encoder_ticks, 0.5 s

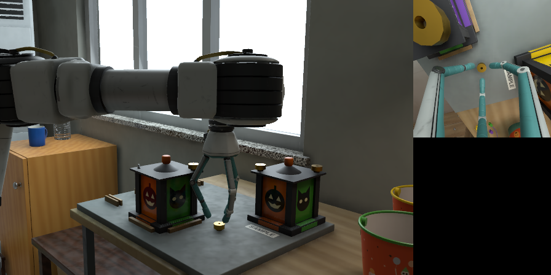R joints 100 65 -99 108 -90 85 -84, 476 -275 858, 0 0 -100, 61 -79 0, 42, tips 0 -27 200, 24 13 199, -23 14 200. Torso joints 283. Base. Camera -244 -947 1224, 70 70 -18, 71 -71 1
3188,2787,922,3282,1026,3018,1091,42,0,-27,200,24,13,199,-23,14,200,283,0,0,2048

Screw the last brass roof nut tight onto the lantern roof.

3165,2785,915,3282,1008,2994,1096,41,0,-27,199,24,13,200,-23,14,200,283,0,0,2048
